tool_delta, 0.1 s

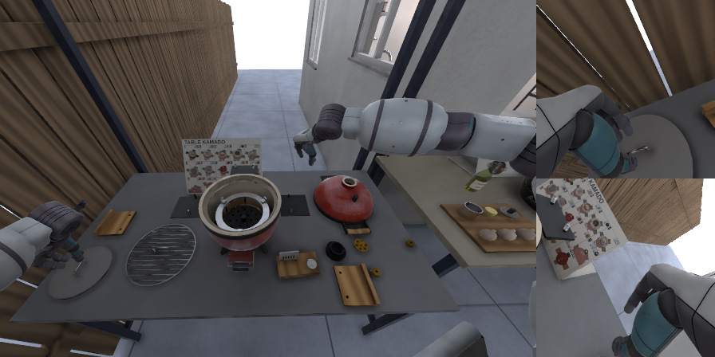R 165 446 644, 23 96 15, -50 -2 87, 27, tips 21 25 153, 22 91 155, 9 54 93. L -714 645 290, 1 100 -1, 96 0 27, 28, tips 21 -34 153, 33 -82 154, 9 -82 154. Base. Head -21 41. Camera 733, 0 66 75, 100 0 0

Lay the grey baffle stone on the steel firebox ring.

R500500500500500500501t500500500i500500500m500499499 L500496501501501499501t500500500i500499500m500500500 B500500500 E501500
